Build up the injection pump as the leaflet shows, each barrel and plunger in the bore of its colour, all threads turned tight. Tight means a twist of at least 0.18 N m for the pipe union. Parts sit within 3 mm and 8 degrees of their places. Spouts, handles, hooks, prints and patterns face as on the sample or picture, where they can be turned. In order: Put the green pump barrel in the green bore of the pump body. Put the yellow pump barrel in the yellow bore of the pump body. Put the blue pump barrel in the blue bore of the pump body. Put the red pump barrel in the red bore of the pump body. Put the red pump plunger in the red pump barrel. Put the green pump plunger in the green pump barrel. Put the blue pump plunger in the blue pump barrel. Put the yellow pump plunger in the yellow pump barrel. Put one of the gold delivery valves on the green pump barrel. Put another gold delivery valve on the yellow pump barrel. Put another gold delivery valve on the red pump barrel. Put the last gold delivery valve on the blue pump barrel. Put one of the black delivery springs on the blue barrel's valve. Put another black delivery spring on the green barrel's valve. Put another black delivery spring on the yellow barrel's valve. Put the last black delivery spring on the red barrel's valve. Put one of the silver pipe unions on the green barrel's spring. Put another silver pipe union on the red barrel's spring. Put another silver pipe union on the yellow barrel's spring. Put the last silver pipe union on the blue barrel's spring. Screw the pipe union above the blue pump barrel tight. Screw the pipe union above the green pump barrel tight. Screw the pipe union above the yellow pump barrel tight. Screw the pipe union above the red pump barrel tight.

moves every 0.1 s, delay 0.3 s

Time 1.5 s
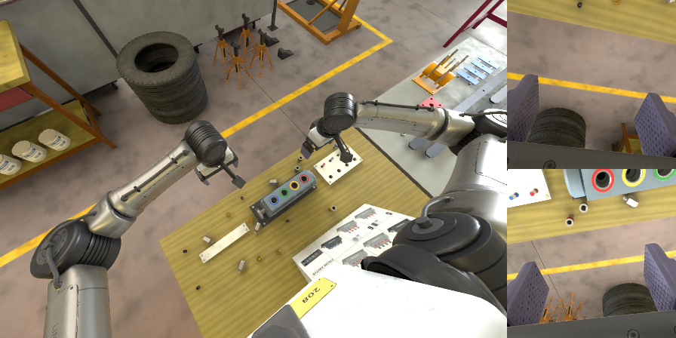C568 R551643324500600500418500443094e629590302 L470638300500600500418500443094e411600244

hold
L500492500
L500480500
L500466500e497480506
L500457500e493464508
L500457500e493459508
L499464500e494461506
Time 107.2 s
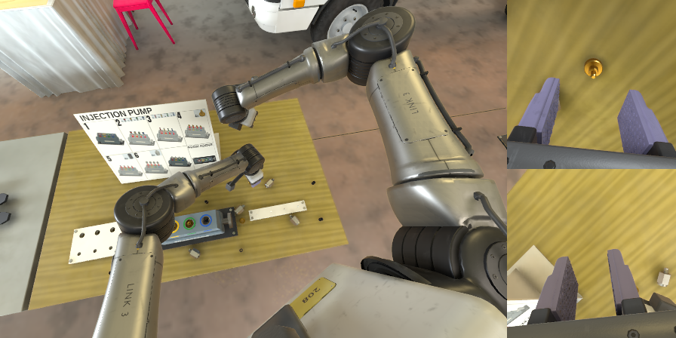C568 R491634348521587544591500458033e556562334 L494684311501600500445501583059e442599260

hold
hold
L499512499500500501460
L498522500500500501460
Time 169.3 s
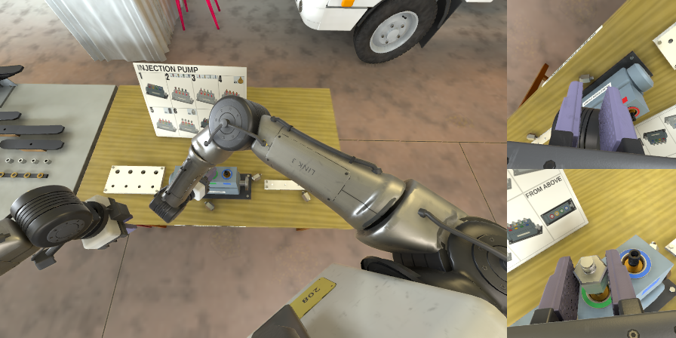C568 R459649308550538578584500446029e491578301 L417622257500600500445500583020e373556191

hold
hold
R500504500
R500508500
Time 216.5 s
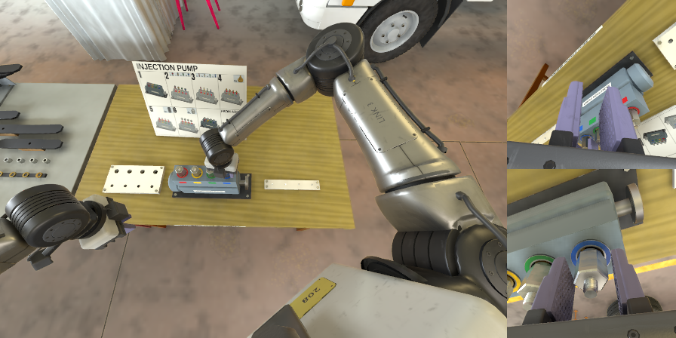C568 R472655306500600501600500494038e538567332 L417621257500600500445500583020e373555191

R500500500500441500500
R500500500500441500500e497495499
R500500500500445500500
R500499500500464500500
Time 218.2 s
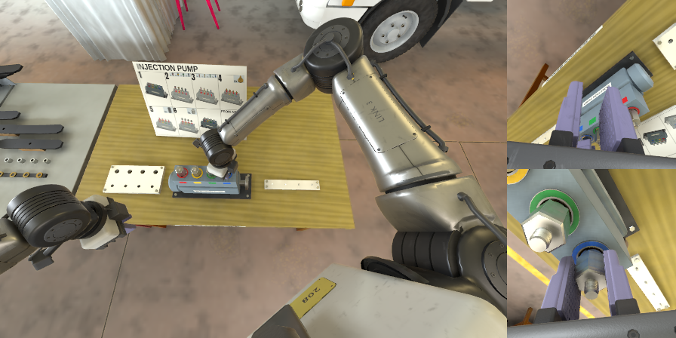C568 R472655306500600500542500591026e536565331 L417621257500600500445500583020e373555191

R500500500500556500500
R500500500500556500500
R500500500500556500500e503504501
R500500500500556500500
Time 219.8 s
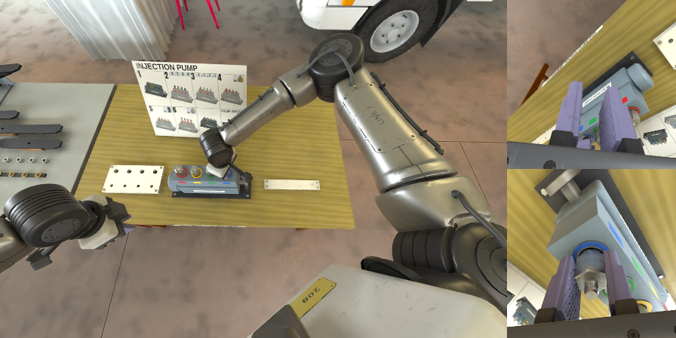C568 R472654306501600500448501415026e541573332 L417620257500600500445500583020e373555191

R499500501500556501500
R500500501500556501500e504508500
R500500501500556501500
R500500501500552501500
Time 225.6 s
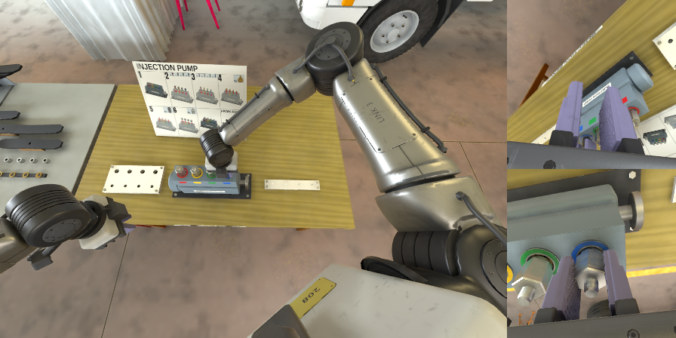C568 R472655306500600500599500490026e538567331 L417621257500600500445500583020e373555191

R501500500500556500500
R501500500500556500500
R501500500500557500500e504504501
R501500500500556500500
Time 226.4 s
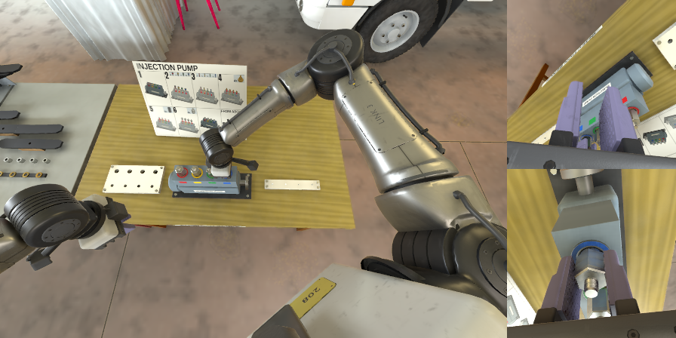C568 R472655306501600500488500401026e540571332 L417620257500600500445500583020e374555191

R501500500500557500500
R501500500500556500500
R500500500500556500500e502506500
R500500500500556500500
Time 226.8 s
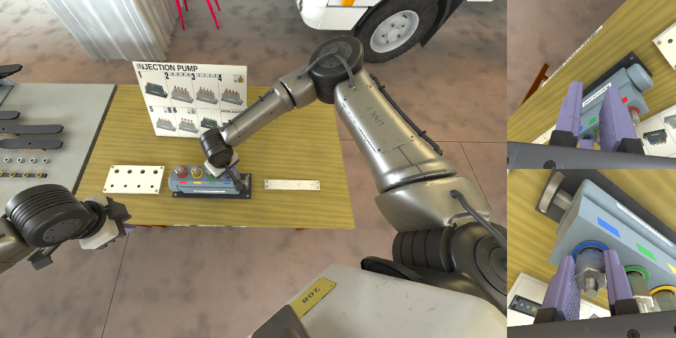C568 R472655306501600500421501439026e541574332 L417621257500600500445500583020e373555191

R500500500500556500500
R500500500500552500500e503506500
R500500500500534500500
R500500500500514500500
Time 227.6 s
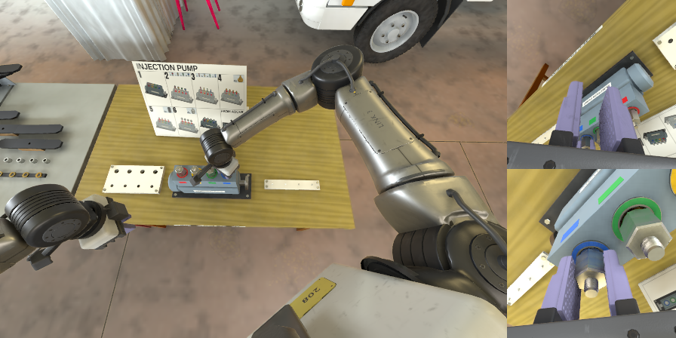C568 R472655306500600500420500560026e543578332 L417621257500600500445500583020e373555191

R500500500500495500500
R500500500500489500500
R500500500500473500500
R500500500500456500500e497494500
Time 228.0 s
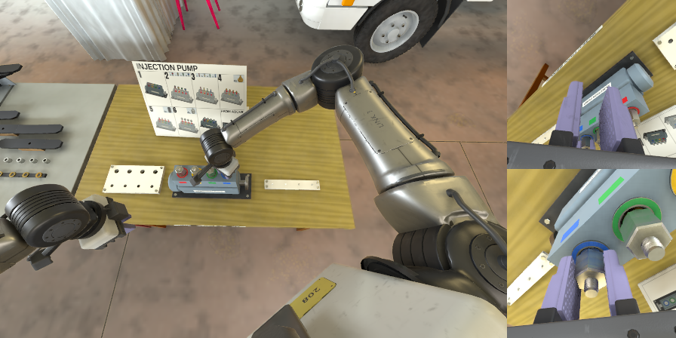C568 R472655306500600500419500559026e543578332 L417621257500600500445500583020e373555191

R500500500500446500500
R500500500500444500500e496491500
R500500500500444500500
R500500500500444500500
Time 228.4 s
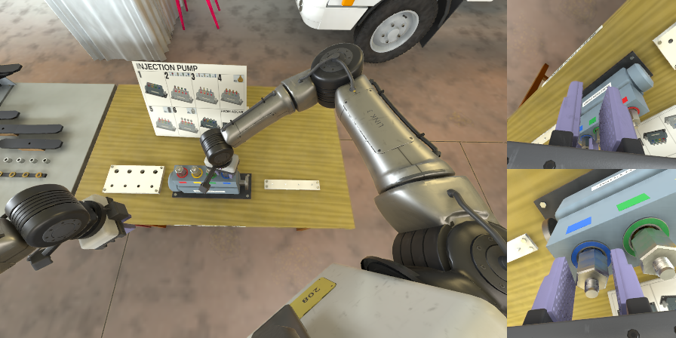C568 R472655306500600500401500517038e543577332 L417621257500600500445500583020e373555191

R500500500500444500500e497492500
R500500500500444500500
R500500500500444500500
R500500500500444500500e498493500
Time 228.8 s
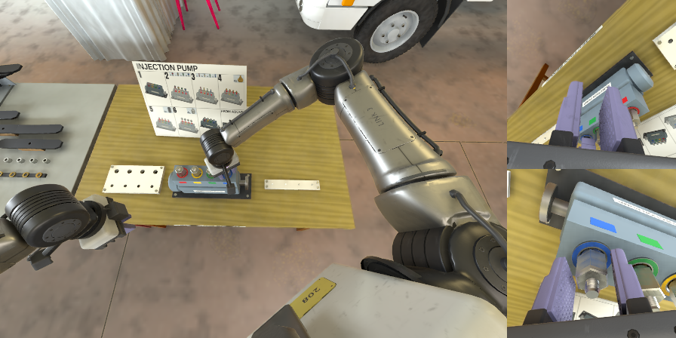C568 R472655306501600500419500442038e542574332 L417621257500600500445500583020e373555191

R500500500500444500500
R500500500500444500500
R500500499500444500500e496495499
R500500500500443500500
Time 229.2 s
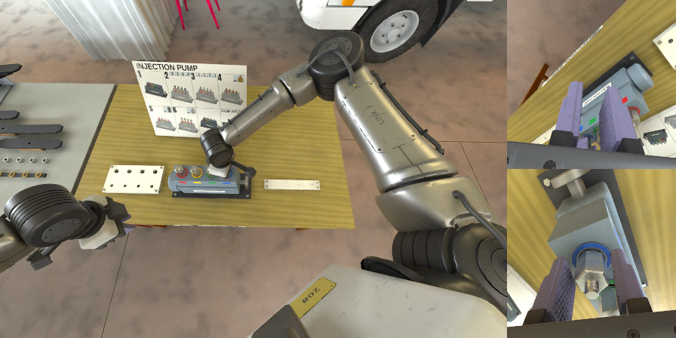C568 R472655306500600500485500401038e540571332 L417620257500600500445500583020e373555191

R499500500500444500500e495492499
R500500500500444500500
R500499500500444500500
R501500500500444500500e498494499
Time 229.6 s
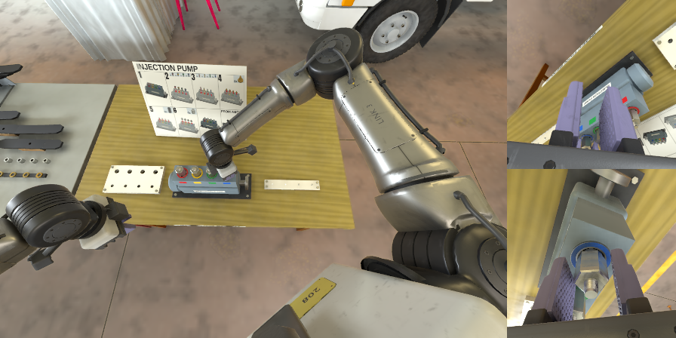C568 R472655306501600500560500420038e539570332 L417621257500600500445500583020e373555191

R500500500500444500500
R499500500500444500500
R500500500500444500500e497495499
R500500500500444500500
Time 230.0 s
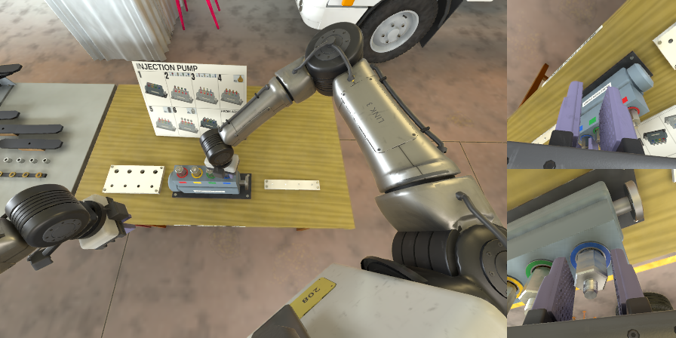C568 R472655306501600500599499486038e538567331 L417621257500600500445500583020e373555191

R500500500500444500500
R500500500500444500500e497496499
R500500500500444500500
R500499500500447501500
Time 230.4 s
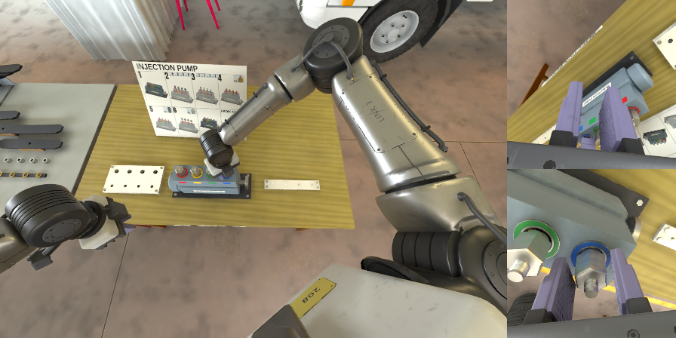C568 R472655306501600500579499561038e536565331 L417621257500600500445500583020e373555191

R500500500500466500500
R501500500500486500500
hold
hold
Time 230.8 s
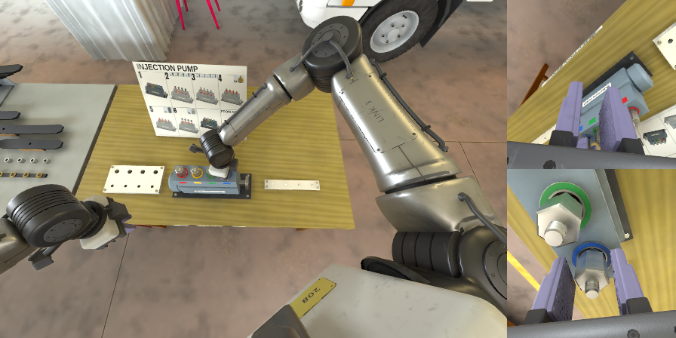C568 R472655306500600500516500599038e536564331 L417621257500600500445500583020e373555191

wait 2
R499500500500498500462
hold
R500500501500501500500
R500500501500509500500
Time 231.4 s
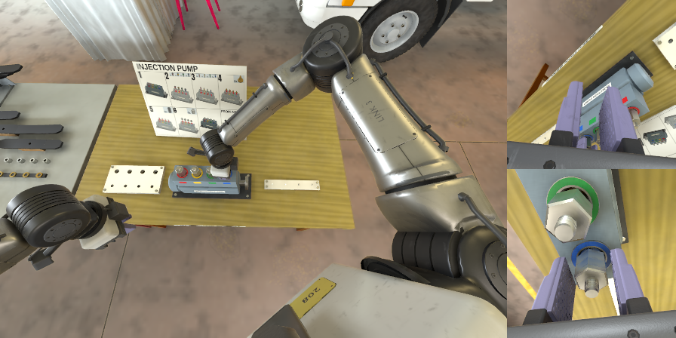C568 R472655306500600500511500599038e536564331 L417621257500600500445500583020e373555191

R500500500499527500500e500500500
R500500500499545500500
R500500500500554500500
R500500500500556500500e503502501
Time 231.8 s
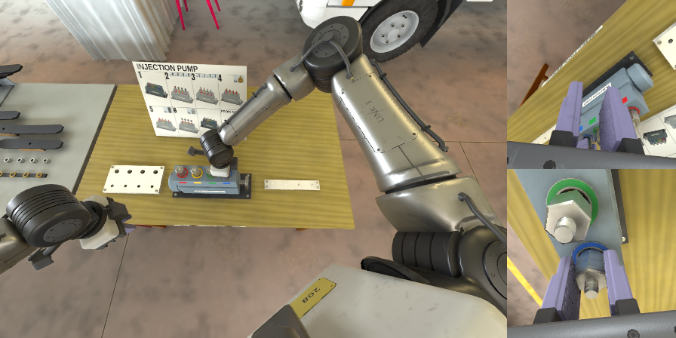C568 R472655306500600500514500599026e536564331 L417621257500600500445500583020e373555191

R500500500499557500500
R500500500499557500500
R500500500500556500500e504505501
R500500500500556500500e503502501
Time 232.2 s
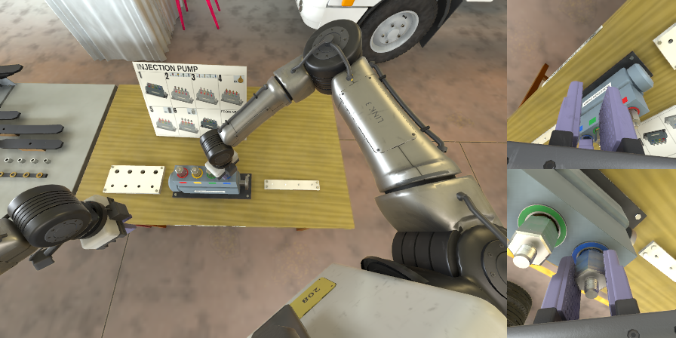C568 R472656306500600500574500567026e536566331 L417621257500600500445500583020e373555191

R500500500499556500500
R500500500499557500500e502503501
R500500500500556500500
R500500500499556500500
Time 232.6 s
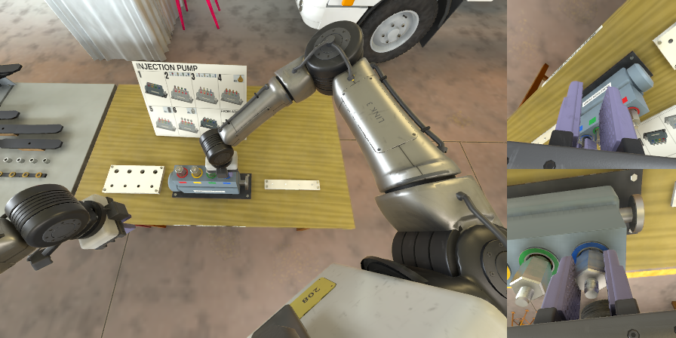C568 R472655306500600500600500494026e537566331 L417621257500600500445500583020e373555191

R500500500499556500500e504506501
R500500500499556500500
R500500500499556500500
R500500500499557500500e504504501
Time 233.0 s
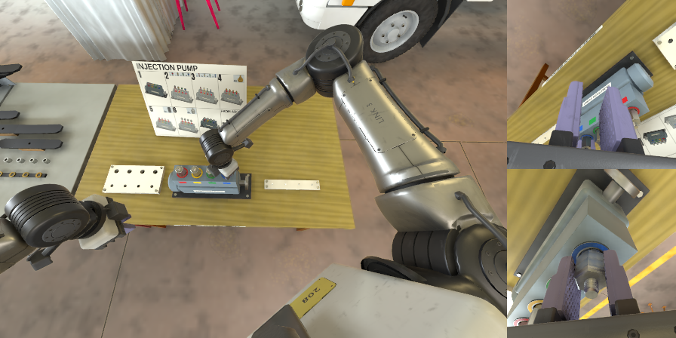C568 R472655306500600500566500424026e538569332 L417621257500600500445500583020e373555191

R500500500499556500500
R500500500500556500500
R500500500500556500500e505506501
R500500500500556500500
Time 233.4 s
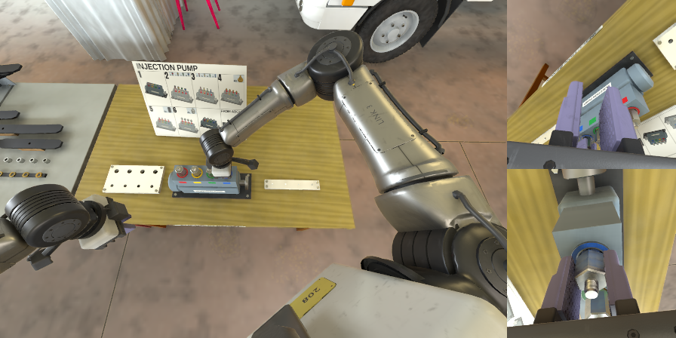C568 R472655306501600500492500400026e540571332 L417621257500600500445500583020e373555191

R500500500500556500500e505505501
R500500500500556500500
R500500500500557500500e503507500
R500500500500557500500
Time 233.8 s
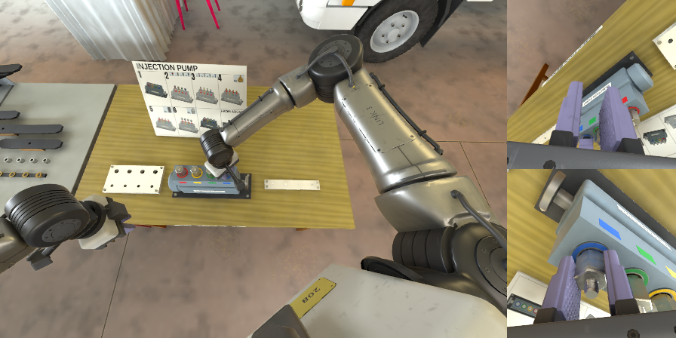C568 R472655306501600500423501436026e541573332 L417621257500600500445500583020e373555191

R500500500500556500500e503506500
R500500500500552500500
R500500500500534500500
R500500500500514500500
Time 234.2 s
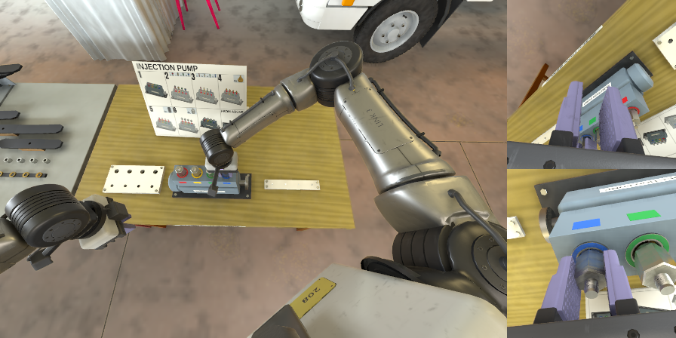C568 R472655306501600500401501510026e542577332 L417621257500600500445500583020e373555191

hold
hold
R500500500500499500512
hold
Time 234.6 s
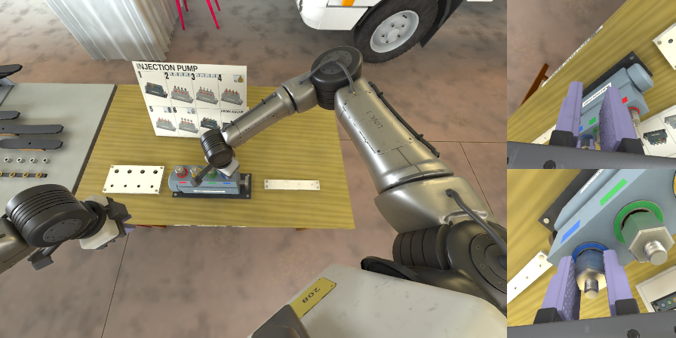C568 R472655306500600500418500557026e543579332 L417621257500600500445500583020e373555191

R500500500500496500500
R500500500500489500500e498497500
R500500500500472501500
R500500500500455501500e497493500
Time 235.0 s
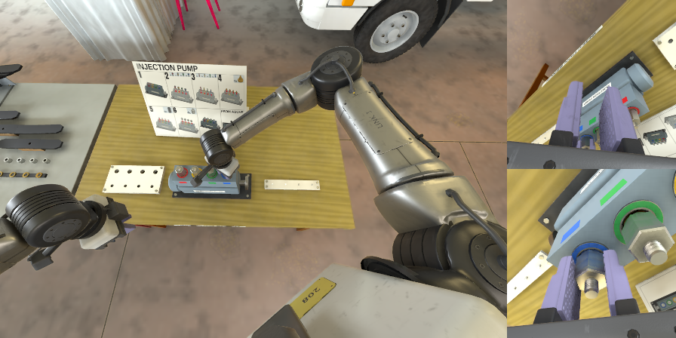C568 R472655306500600500417500556026e543579332 L417621257500600500445500583020e373555191

R500500500500446500500
R500500500500444500500e496491500
R500500500500444500500
R500500500500444500500
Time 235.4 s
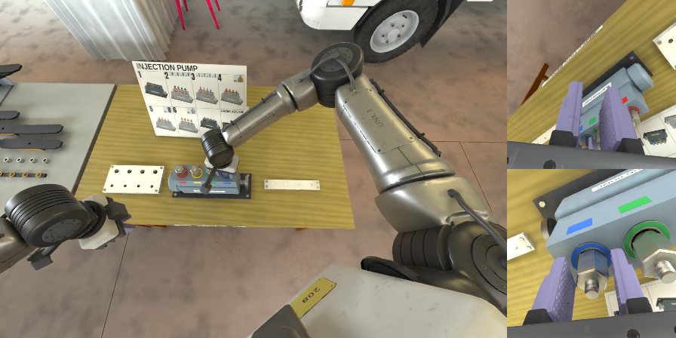C568 R472655306500600500403500523038e543577332 L417621257500600500445500583020e373555191

R500500500500444500500e497492500
R500500500501444500500
R500500500501444500500
R500500500500444500500e496495499
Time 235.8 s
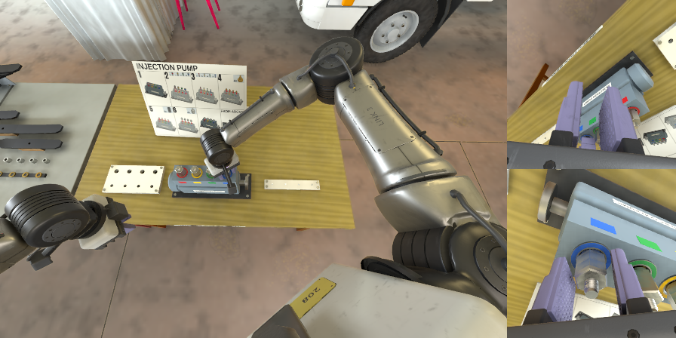C568 R472655306500600499421500439038e541574332 L417621257500600500445500583020e373555191

R500500500500444500500
R500499501500444500500
R500500500500444500500e498494500
R500500500500444500500
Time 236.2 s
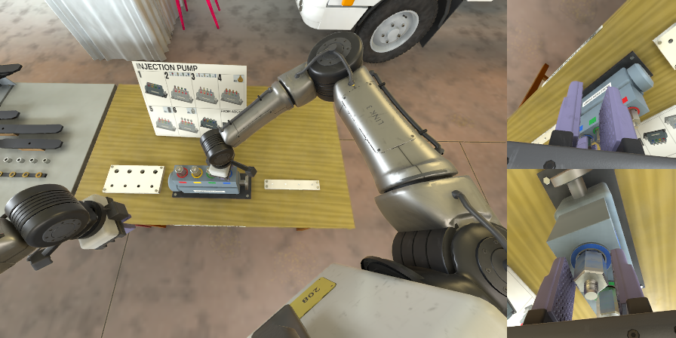C568 R472656306500600500488500401038e540572332 L417621257500600500445500583020e373556191

R500500500500444500500e495492499
R500499500500443500500
R500500500500444501500
R500501500500444501500
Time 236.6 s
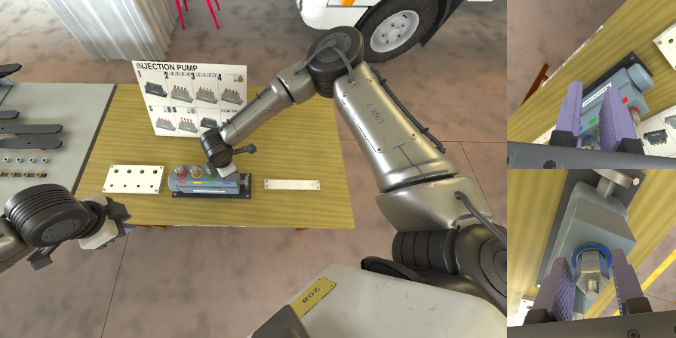C568 R472655306500600500562500422038e539569332 L417620257500600500445500583020e373555191

R500500500500444500500e497494499
R500500500501444500500
R499499500501444500500
R501500500500444500500e497496499
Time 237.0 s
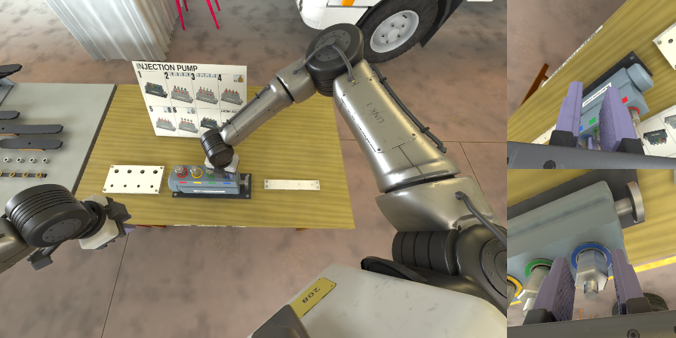C568 R472656306500600499599500490038e538568332 L417621257500600500445500583020e373555191

R500500500500444500500
R500500500500444501500
R500500500500444500500e497496499
R501500500500448500500
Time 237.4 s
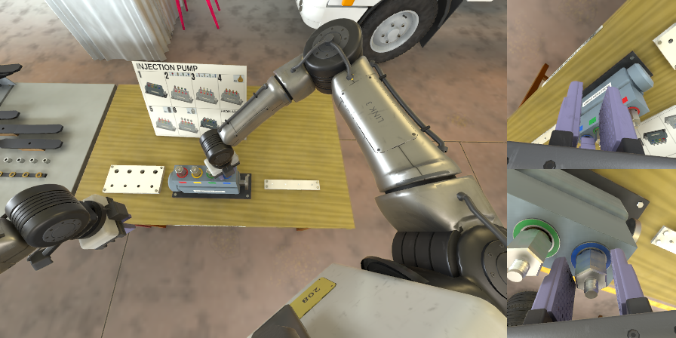C568 R472655306500600500577500564038e536566331 L417621257500600500445500583020e373555191

R499500500500466500500
R500500500500486500500
R500500500
hold
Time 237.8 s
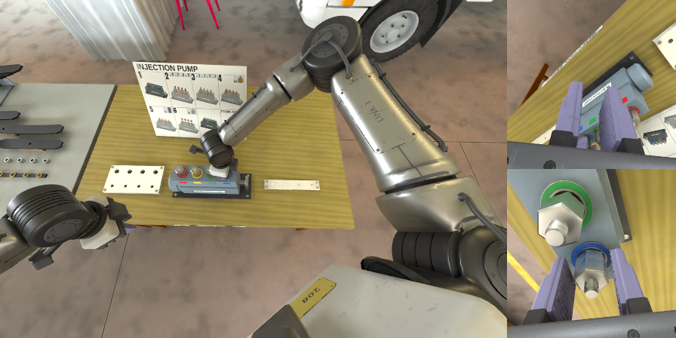C568 R472656306500600500513500599038e535564331 L417621257500600500445500583020e373555191

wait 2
R500500500500499501462
R500499500500498501500
R500499500500501500500
R500500500500509500500
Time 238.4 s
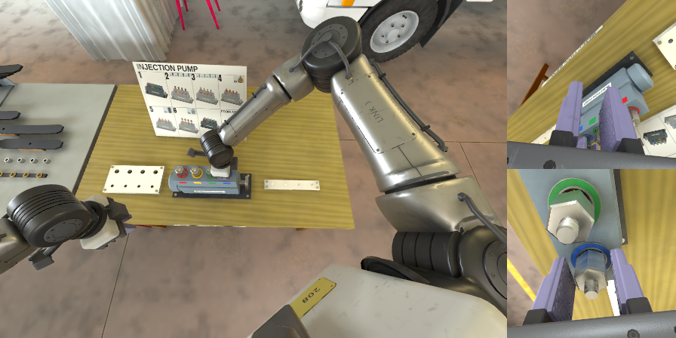C568 R472656306500600500508500600038e535564331 L417621257500600500445500583020e373555191

R500500500500528500500e500499500
R500500500500545500500
R500500500499554500500
R500500500499556500500e503504501
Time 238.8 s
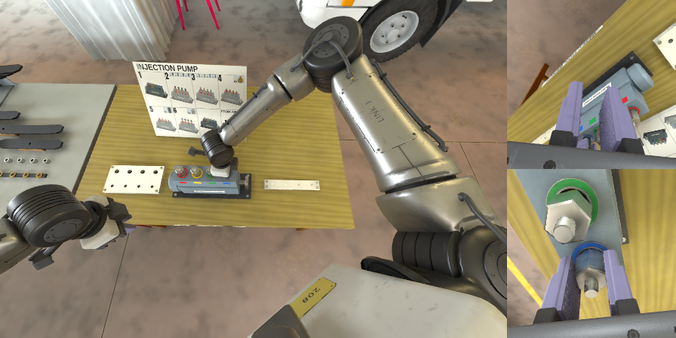C568 R472656306500600500516500599026e536565331 L417621257500600500445500583020e373555191

R500500500499557500500
R500500500499557500500
R500500500499557500500e504503501
R500500500499557500500
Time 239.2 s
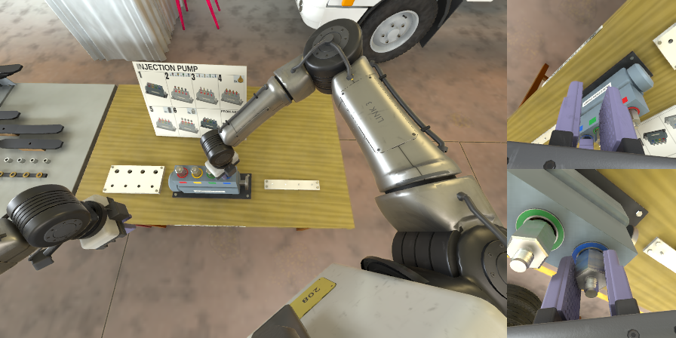C568 R472656306500600501579500561026e536566331 L417621257500600500445500583020e373555191

R500500500499556500500
R500500500499556501500e504505501
R500500500499557501500
R500500500499557501500
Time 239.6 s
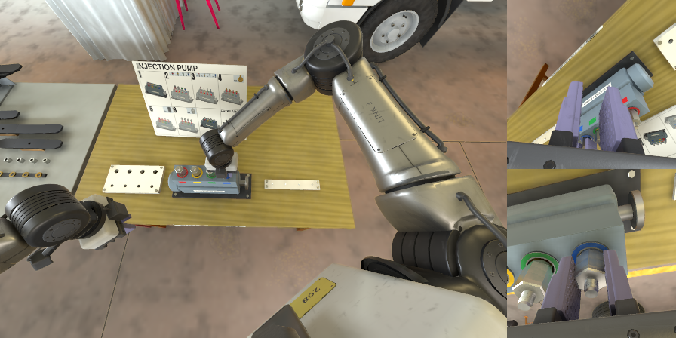C568 R472655306500600501599500486026e537566331 L417621257500600500445500583020e373555191

R500500500499556501500e504505501
R500500500499556501500
R500500500499557501500
R500500500499557501500e505506501
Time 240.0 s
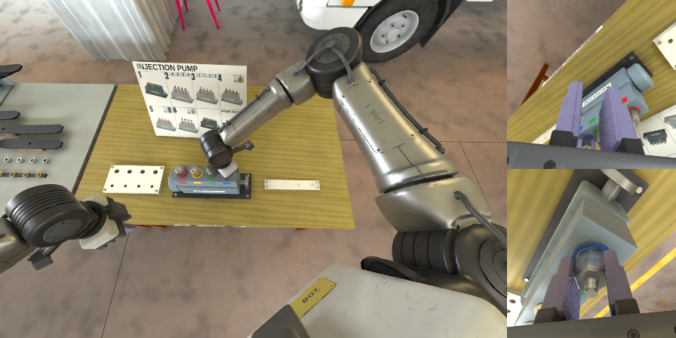C568 R472655306501600501559500419026e538569332 L417621257500600500445500583020e373555191

R500500500499556501500
R500500500499556501500
R500500500500557501500e505505501
R500500500500557501500
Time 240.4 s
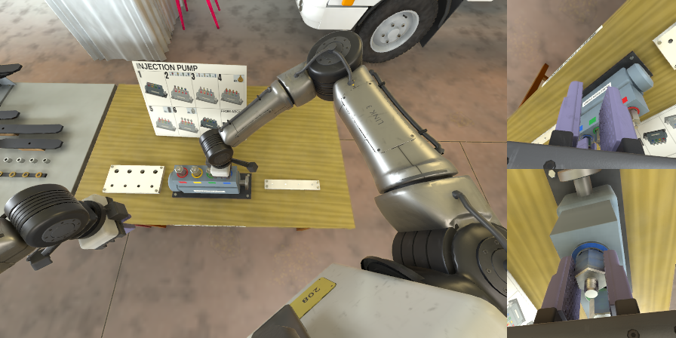C568 R472655306501600500483500401026e539571332 L417621257500600500445500583020e373555191

R500500500500557501500
R500500500500556501500e506506501
R500500500500556501500
R500500500500556501500
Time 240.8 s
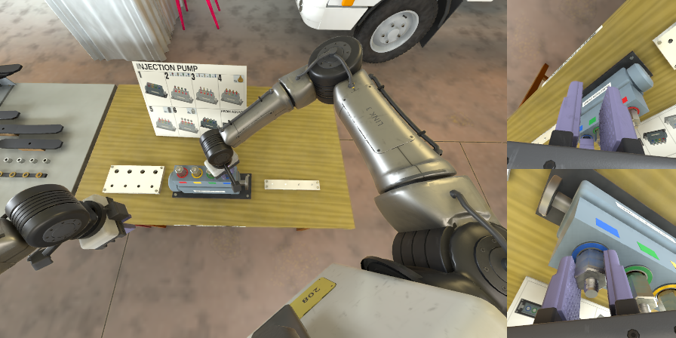C568 R472656306501600500417501444026e541574332 L417621257500600500445500583020e373555191

R500500500500557501500e504508500
R500500500500553501500
R500500500500534501500
R500500500500514501500
